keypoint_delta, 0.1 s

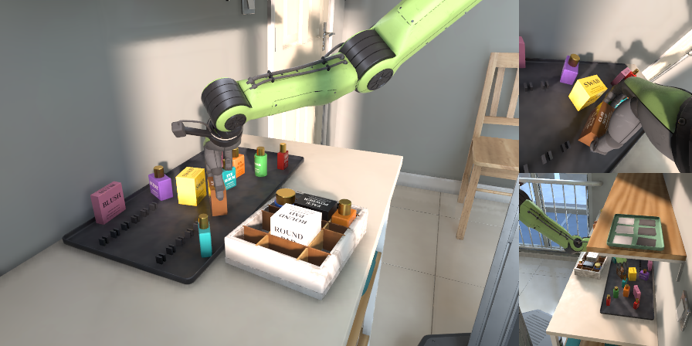R -93 348 716, 0 100 1, -21 -1 98, 71, tips 15 3 124, 24 89 125, 6 90 125, -10 40 66. Base. Camera 1189, -1 41 91, 100 1 0

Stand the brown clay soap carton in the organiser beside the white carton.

R500500500497499509501499490t500505500i500494500m500494500r500501499 B500500500
